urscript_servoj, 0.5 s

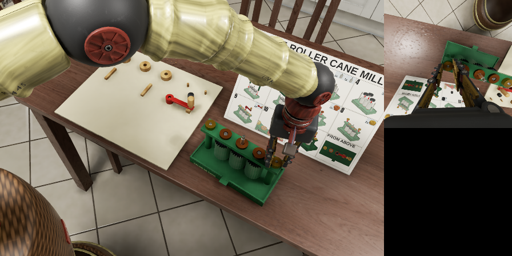R joints 7 41 24 63 0 51 -55, 749 -89 158, 0 0 -100, -74 67 0, 27. Torso joints 261. Camera 356 -373 898, 26 51 -82, 90 -44 1
servoj([0.1247, 0.7178, 0.4261, 1.0990, 0.0010, 0.8925, -0.9658])
rq_move(202)
set_torso([0.261])

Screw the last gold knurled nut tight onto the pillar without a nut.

servoj([0.1252, 0.7123, 0.4291, 1.1052, 0.0017, 0.8887, 0.0993])
rq_move(221)
